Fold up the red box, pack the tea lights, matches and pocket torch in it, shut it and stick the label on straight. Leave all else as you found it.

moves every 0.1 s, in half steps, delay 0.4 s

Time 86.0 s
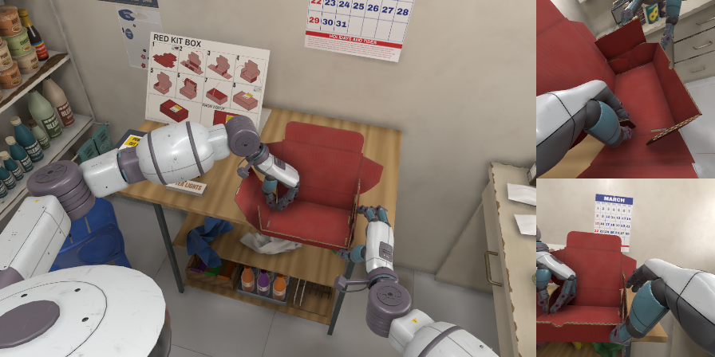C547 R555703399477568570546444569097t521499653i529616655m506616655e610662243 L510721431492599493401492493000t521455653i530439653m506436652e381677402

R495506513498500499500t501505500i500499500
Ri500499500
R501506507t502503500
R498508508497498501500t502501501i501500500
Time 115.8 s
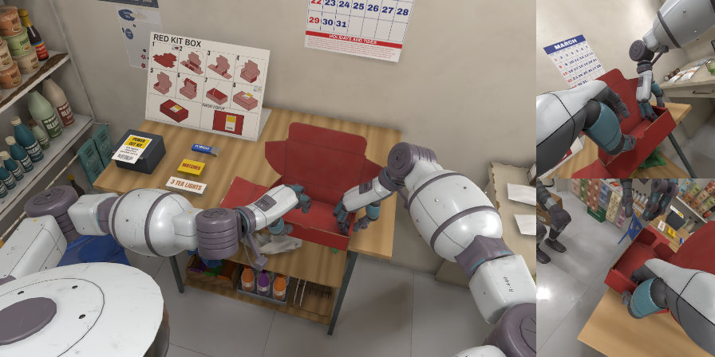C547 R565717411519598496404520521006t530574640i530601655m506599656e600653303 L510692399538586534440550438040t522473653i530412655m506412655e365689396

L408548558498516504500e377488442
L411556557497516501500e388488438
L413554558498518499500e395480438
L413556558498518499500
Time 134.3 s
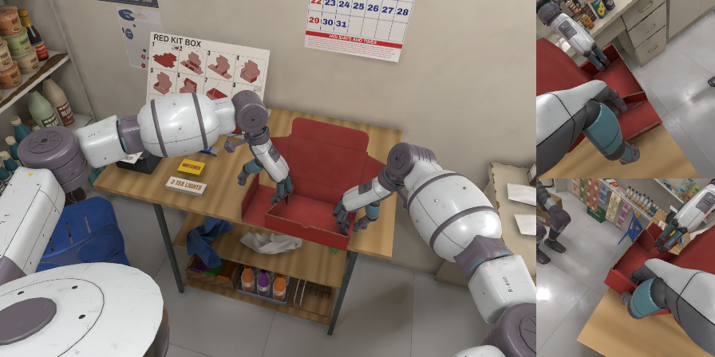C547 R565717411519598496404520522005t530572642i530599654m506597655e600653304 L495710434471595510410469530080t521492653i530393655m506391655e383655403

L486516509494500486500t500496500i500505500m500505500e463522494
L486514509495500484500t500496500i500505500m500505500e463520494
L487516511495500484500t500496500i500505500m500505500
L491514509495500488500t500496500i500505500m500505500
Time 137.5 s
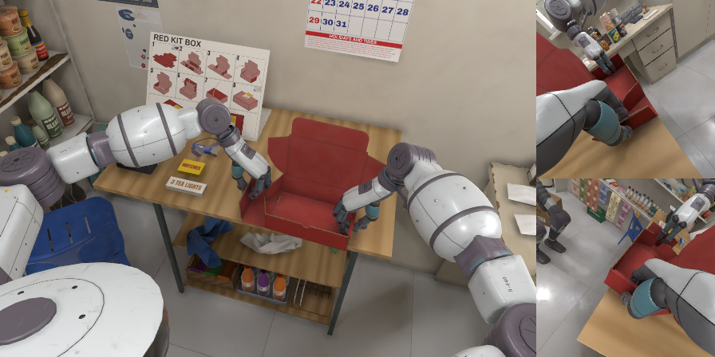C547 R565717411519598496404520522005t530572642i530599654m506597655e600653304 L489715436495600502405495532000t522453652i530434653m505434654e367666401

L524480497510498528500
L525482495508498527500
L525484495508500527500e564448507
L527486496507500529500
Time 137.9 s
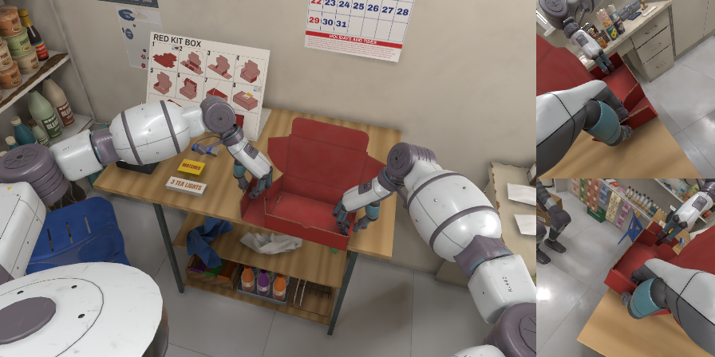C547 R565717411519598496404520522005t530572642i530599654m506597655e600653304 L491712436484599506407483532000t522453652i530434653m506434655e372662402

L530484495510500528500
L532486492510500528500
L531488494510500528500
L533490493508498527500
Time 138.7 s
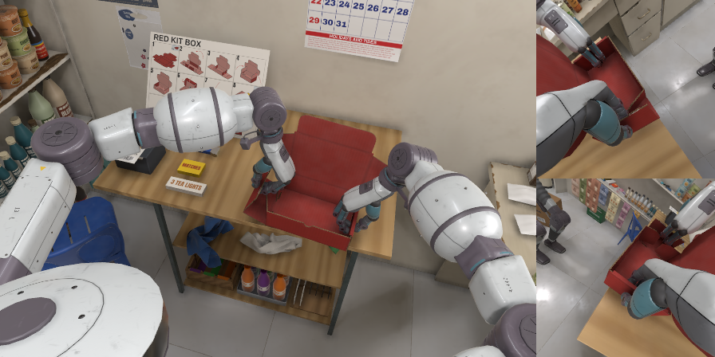C547 R565717411519598496404519522007t530571643i530599654m506597655e600653303 L498705433448584518421445526000t522454653i530436653m506435655e399645402

R504532500 L531492494
L532494492
L528494494t501482494i499506497m501507497
R507532499 L525496495
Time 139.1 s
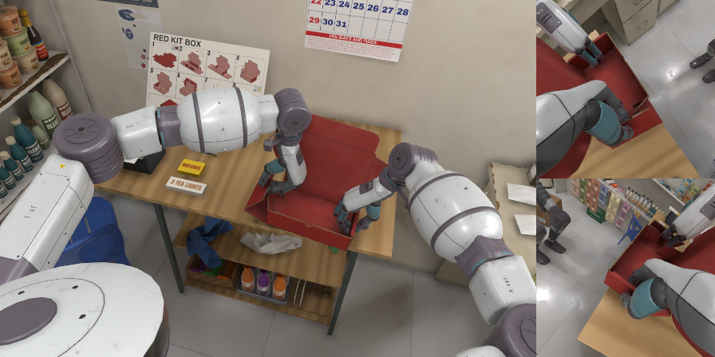C547 R565717411519598496404519522006t530571642i530598654m506596655e600653303 L503702432441578520425438525000t522454653i530436653m506435654e409641401

L525498495
L523500494
hold
hold
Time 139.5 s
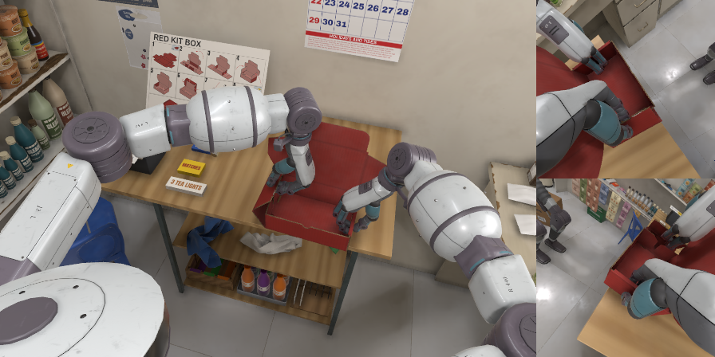C547 R565717411520598496404520521005t530572642i530598654m506597655e600653304 L509701430441579520425438525000t522453653i529435653m506435655e415640400

L503504504
hold
L508504502
L516506499
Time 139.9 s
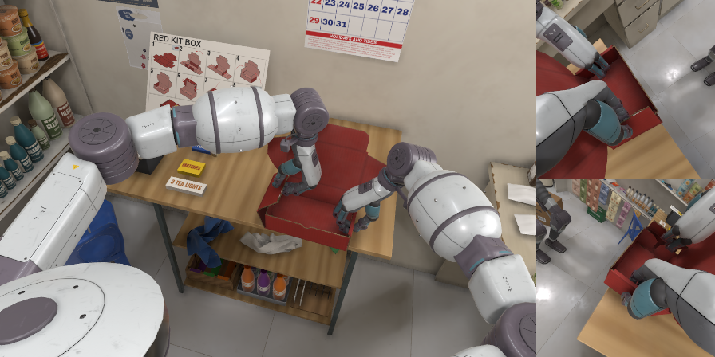C547 R565717411520598496404520521005t530572642i530598654m506597655e600653304 L511700429441579520426438525000t522453653i529434653m506435655e417640399

L524510497501500503500
L528512494
L528514494501500503500
L525514495
L522514498501500503500
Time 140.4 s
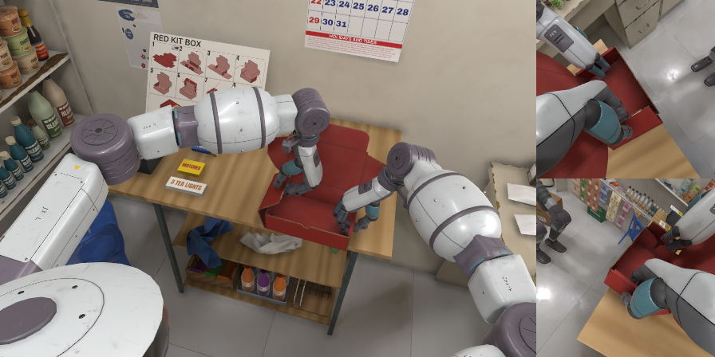C547 R565717411520598496404520521005t530572642i530598654m506597655e600653304 L513701428441578520426437525000t522453653i529434653m506435655e420641398

L513510500
hold
hold
L500500504496500491500t501490497i500505499m500505498e477496506
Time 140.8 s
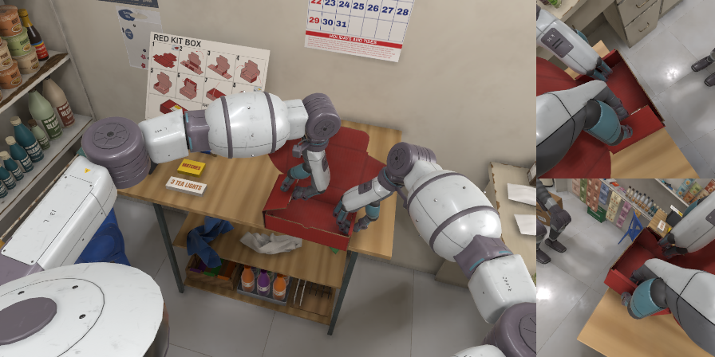C547 R565717411520598496404520521005t530572642i530598654m506597655e600653304 L517703427439577521427436524000t522453653i529433653m506434655e425642397

L497494505493500483500t500498500i500501500m500501500
L494490508492498480500t500501500i500500499m500500499
L494490506492498480500i500499499m500499499
L494490506493500478500t500500499
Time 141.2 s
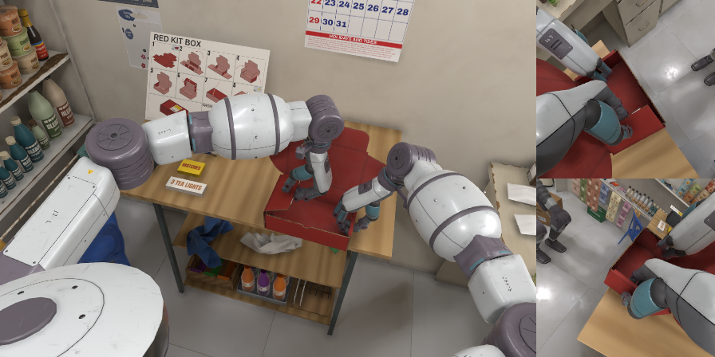C547 R565717411520598496404520521005t530572642i530598654m506597655e600653304 L517702427442579520425439525000t522453653i529433654m506434656e424642397

L492490507493500476500t500500499i500499500m500499500
L488490510490500472500t500503499i500496500m500496500
L483488511489500469500t500507500i500491501m500489500
L480490512488500467500t500510500i500488501m500487499e419530512
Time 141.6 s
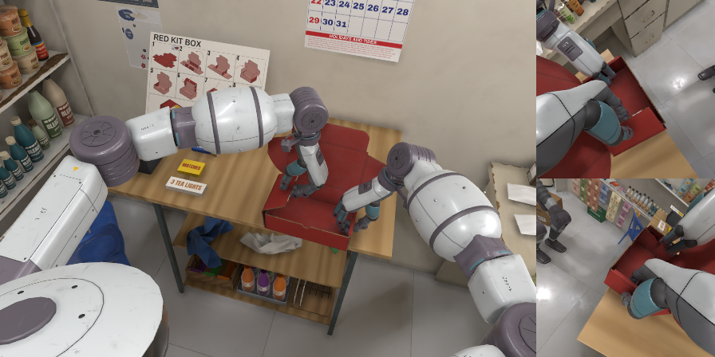C547 R565717411520598496404520521005t530572642i530598654m506597655e600653304 L516700427455588516417452528004t522456653i529431653m506432655e414643400

L480490512486500466500t500511501i500487501m500488500e421532508
L483490511486500466500t500511501i500488501m500489500
L483492511486500466500t500511500i501488500m500490500
L477498513486500466500t500512500i501489500m500489500
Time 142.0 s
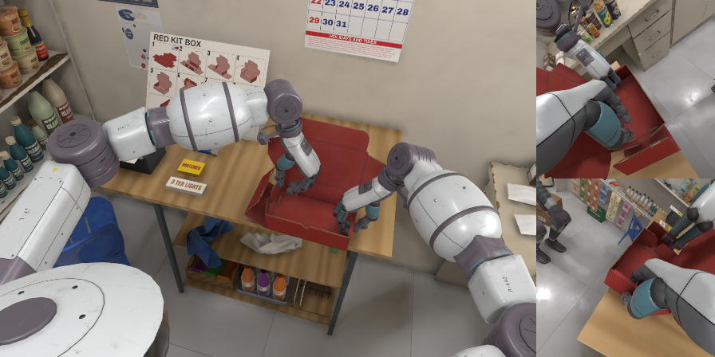C547 R565717411520598496404520521005t530572642i530598654m506597655e600653304 L514697428473596510409471530019t521462653i529423654m506422655e399649403

L474502515487500464500t500512500i500489500m500489500
L469506515487500464500t500512500i500489500m500489500
L467510516486500466500t500511500i500489500m500490500e430560488
L467514516488500467500t500511500i500489500m500490500
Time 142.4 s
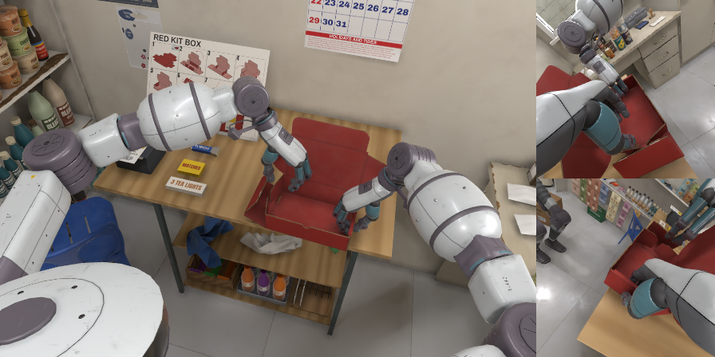C547 R565717411520598496404520521005t530572642i530598654m506597655e600653304 L509694429501600500405501532051t521478653i530405655m506407655e384658403

L468514517488500467500t500511500i500489500m500489500
L469516515486500466500t500511500i500490500m500489500
L467516514486500466500t500506500i500494500
L467516514486500466500i500499500
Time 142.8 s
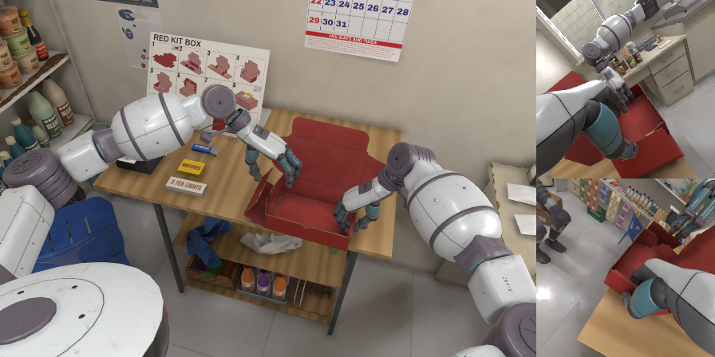C547 R565717411520598496404520521005t530572642i530598654m506597655e600653304 L504694431523597493408524531076t521490653i530393655m506395655e369671401

L469514515487500468500
L483514511492502480500
hold
hold
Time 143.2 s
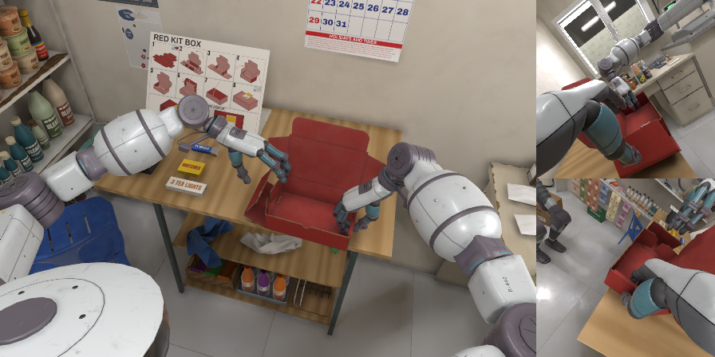C547 R565717411520598496404520521005t530572642i530598654m506597655e600653304 L497696433547587485417549527096t521500653i530384655m506384655e359687395

L505504503
L500506504499500497500t500502500i500497500m500498500e495500497
L492518507494500486500t500506500i500494500m500494500e489526487
L485532508489500474500t500507500i500493500m500493500
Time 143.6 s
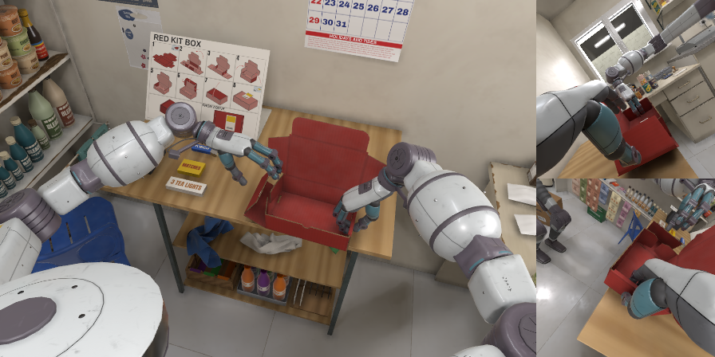C547 R565717411520598496404520521005t530572642i530598654m506597655e600653304 L495696434554582482422557526095t521500653i530385655m506384655e357693393

L482546509488500467500
L485546508488500467500
L495550504490500472500
L511550501494500481500
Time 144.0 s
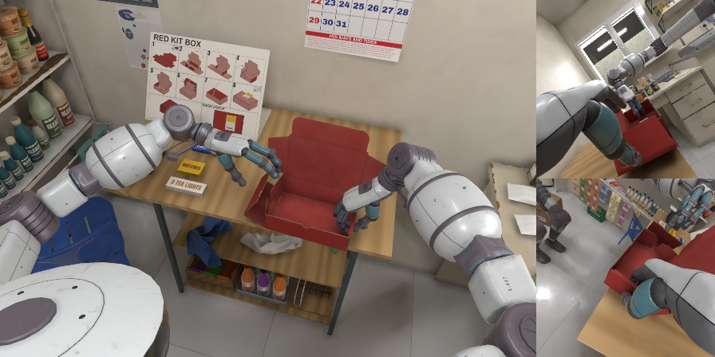C547 R565717411520598496404520522005t530572642i530598654m506597655e600653304 L493699434564574478430568523108t521506653i530377655m506378655e355698390

L524538497496500491500
L532522494e517512498
L532504494e513498505
L531498494e512494507
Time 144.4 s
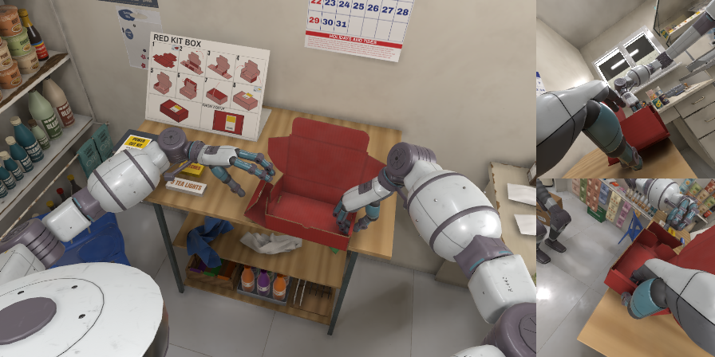C547 R565717411520598496404520521005t530572642i530598654m506597655e600653304 L493708434576560475444580519110t521507653i530377655m506377655e357714383

L531490494500500504500
L528486494502500508500
L528484494505500512500
L530484495504500514500
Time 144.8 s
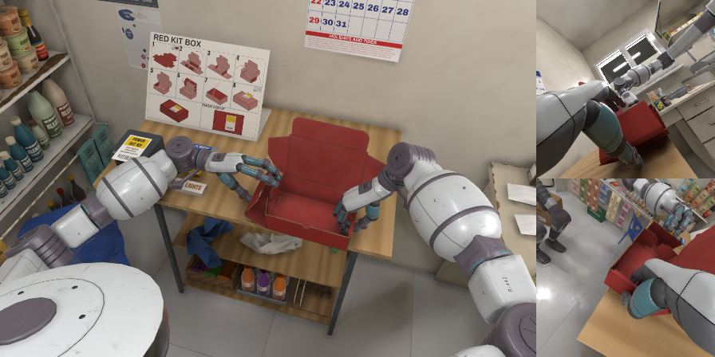C547 R565717411520598496404520521005t530572642i530598654m506597655e600653304 L498708433576559474444581519110t521507653i530377655m506377655e361715384

L523490499502500510500t501494502
L514498499t501490503
Lt502487504
Lt502484504
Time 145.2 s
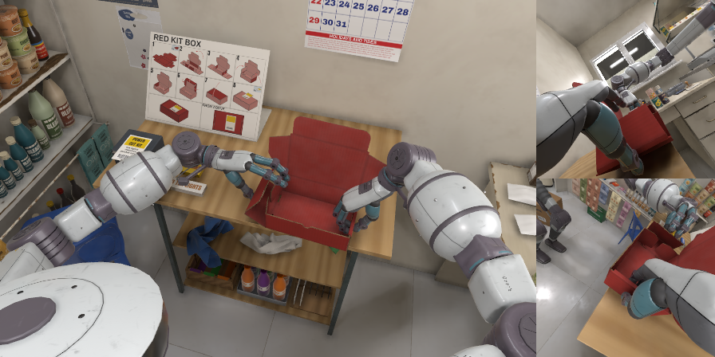C547 R565717411520598496404520521006t530571642i530598654m506597655e600653304 L503704431571567476437575521118t520515651i530377655m506377655e362710387

Lt502483504
Lt502489502
Lt501495500
Lt500498500
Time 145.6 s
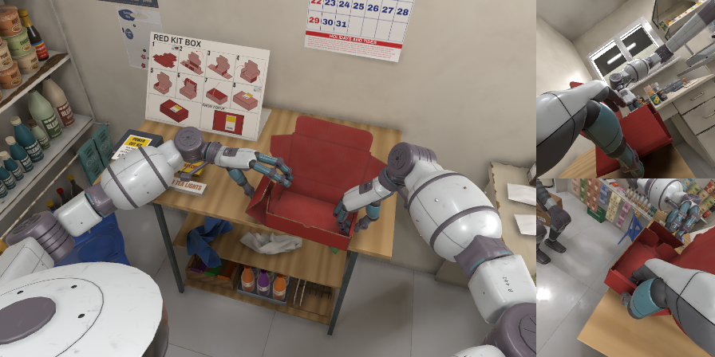C547 R565717411519598496404520522005t530572642i530598654m506597655e600653304 L504704431570567476436574521109t521506654i530377655m506377655e363708388

Lt500501500
Lt499502499i500501500m500501500
L506504506501500503500t499504499i500505500m500504500
L511504506t499504499i500508500m500508500
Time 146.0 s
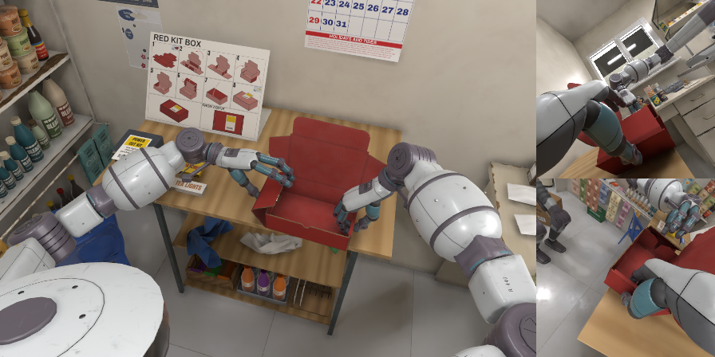C547 R565717411520598496404520522005t530572642i530598654m506597655e600653304 L504704430570567476437574521103t522500654i530377655m506377655e363709388

L512504504502502505500i500509500m500510500
L511504501i500509500m500511500
L511502501502500505500i500510500m500511500
L511504501502500505500i500511500m500511500
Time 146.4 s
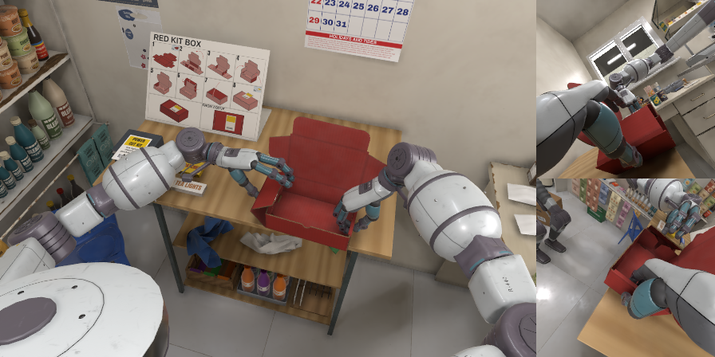C547 R565717411520598496404520522005t530572642i530598654m506597655e600653304 L505704431570568476436573522102t522506653i530384655m506383655e364708388

L511504501503500506500i500510499m500510499
L512506502502500508500i500510499m500510499
L512506502502500510500i500510500m500510500
L511508501502500510500i500506500m500506500e499476511
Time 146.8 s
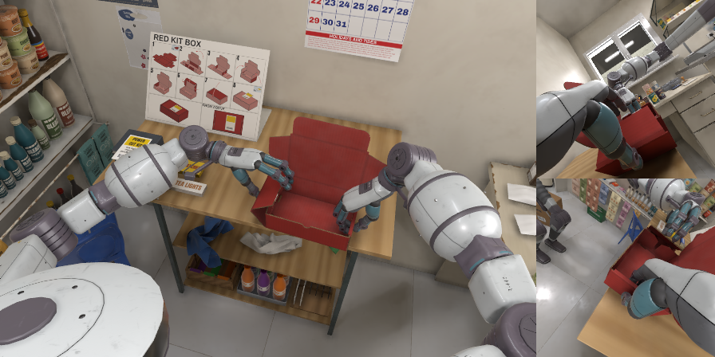C547 R565717411520598496404520522005t530572642i530598654m506597655e600653304 L506704430567571477433571523090t521507653i530397655m506397655e365706390

L509510500502500508500t500489502i500502500m500499500
L505510503504500509500t501475503i500508499m500501499
L505512503503500511500t501462501i500516497m500506498
L505510503504500514500t501464499i500519495m500508497
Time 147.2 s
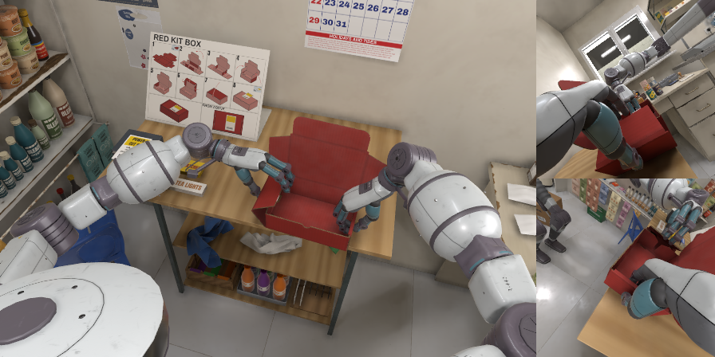C547 R565717411520598496404520522005t530572642i530598654m506596655e600653304 L508705430562576479429565525079t521507653i530407654m506407654e365702391

L505508503503500515500t502464497i499522494m500510497
L506508501504500518500m500510498
L512510499507500524500
L514514499511500531500t503468495i500520495m501513497e517438523
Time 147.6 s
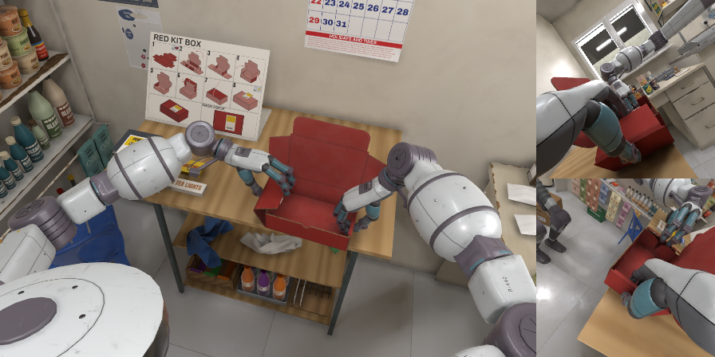C547 R565717411520598495404520522005t530572642i530598654m506596655e600653304 L508707430556581481424559526067t521496655i530409654m506408653e365698393

L513516500513500536500t502468495i500521495m501514497e522430523
L511520501512500538500t502467494i500523494m501516497e529432522
L508526502512500538500t502465492i500530492m501523495e533436520
L503530504512498538500i500531491m501524494
